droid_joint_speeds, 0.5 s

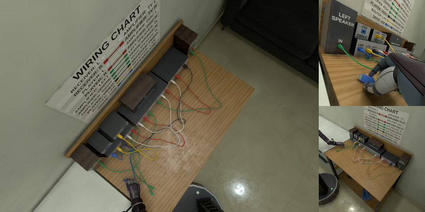R joints 95 -20 146 121 59 -39 -111, 397 -399 18, 42 -45 -79, -17 -89 41, 6, tips 13 28 105, 13 57 106, 6 36 62, -8 34 55, -18 32 50. Torso joints 560. Base. Camera 187 -525 1240, -3 -24 -97, -99 14 0

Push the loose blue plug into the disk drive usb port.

[0.08, 0.12, 0.03, 0.03, -0.27, 0.01, 0.17, 0.94, 0.000, 0.000, 0.000, 0.000, 0.000, 0.000, 0.000, 0.000, 0.000, 0.000, 0.000, 0.000, 0.000, 0.000, 0.000, 0.003, 0.000, 0.000, 0.000]
